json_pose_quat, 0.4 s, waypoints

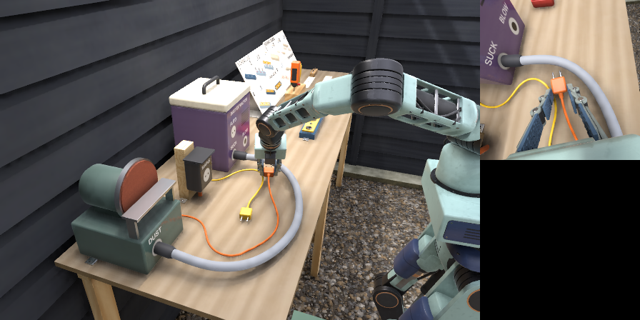R 566 -127 913, 11 -49 -86, -97 -22 0, 35. Base. Camera 355 913 1558, 25 -83 -50, -96 -28 -1
{"arm": {"position": [0.566, -0.127, 0.913], "rotation": [0.163, 0.755, -0.602, 0.203], "gripper": 0.035}, "base": [0.000, 0.000, 0.000]}

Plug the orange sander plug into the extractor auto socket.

{"arm": {"position": [0.572, -0.137, 0.949], "rotation": [0.129, 0.839, -0.480, 0.223], "gripper": 0.001}}
